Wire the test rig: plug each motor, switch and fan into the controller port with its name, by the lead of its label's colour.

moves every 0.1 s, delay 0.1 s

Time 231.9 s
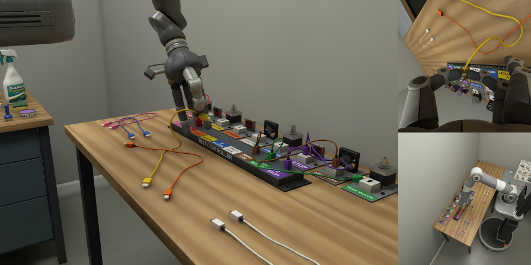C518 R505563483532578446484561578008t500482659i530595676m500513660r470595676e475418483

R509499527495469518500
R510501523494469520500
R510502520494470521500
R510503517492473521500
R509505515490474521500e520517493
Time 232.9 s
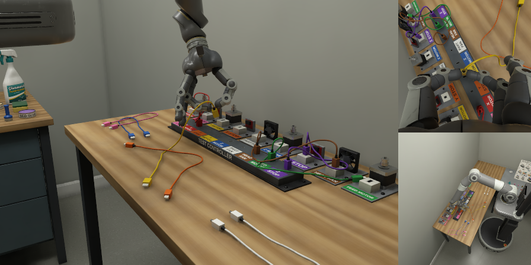C518 R514566504522582448403520490008t500482659i530595676m500513660r470595676e485431482

R507512505484480510500
R505511504488483506500
R504510503491487503500
R503507502495492500500
R502505501498496499500
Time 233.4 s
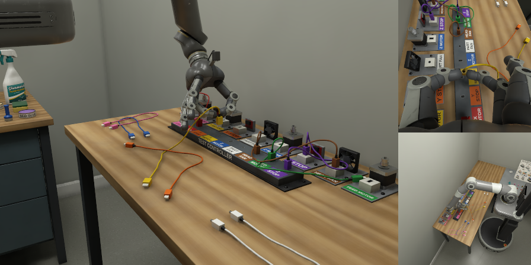C518 R517572507529570435411496455008t500482659i530595676m500513660r470595676e480446493

R501502500t500510494i500499501m500485491r500499501
R500500499500499500500t500507496i500498501m500490495r500498501
Rt500506496i500499501m500491495r500499501
R500500500
hold
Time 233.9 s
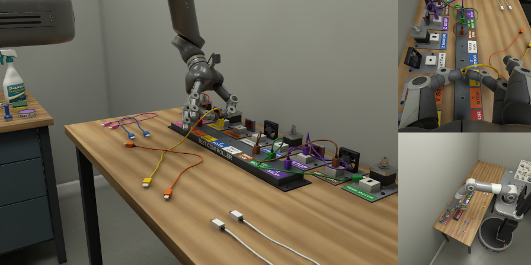C518 R518574507533569435413496451008t500482658i530594677m500513660r470594677e479447494

hold
R499505502499501500500
R498510505499501501500
R499511505
R500508503
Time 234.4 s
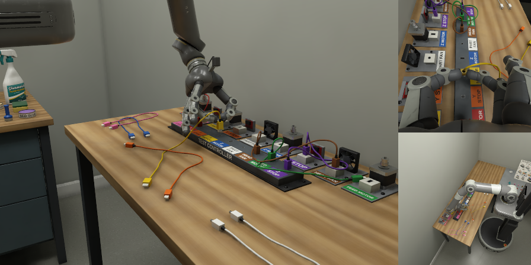C518 R517576509531569434412495452008t500482658i530594677m500513660r470594677e478451495

R500505500
R499504500
R500503500
R500502500
hold
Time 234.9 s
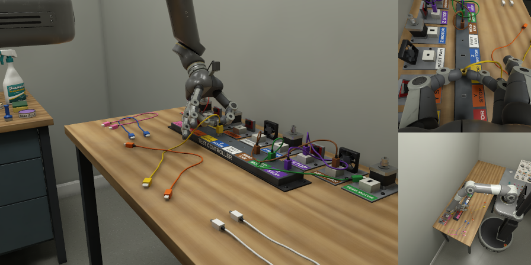C518 R517579509532569435412495452008t500482658i530594677m500513660r470594677e478454496

R500501500
hold
R500501500
R500502499
hold
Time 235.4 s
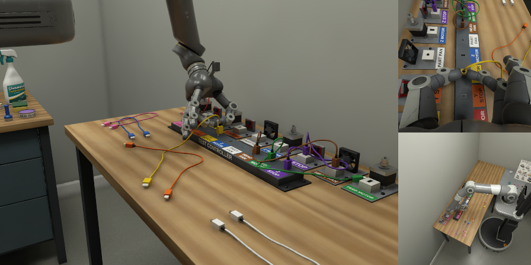C518 R517579509532569435412495452008t500482658i530594677m500514660r470594677e478454496

R501502499t500507496i500501499m500489494r500501499
Rt500508496m500487493
R500502499t500509495m500485491
Rt500510494m500483490
Rt500512494m500481489
Rt500512493m500480488
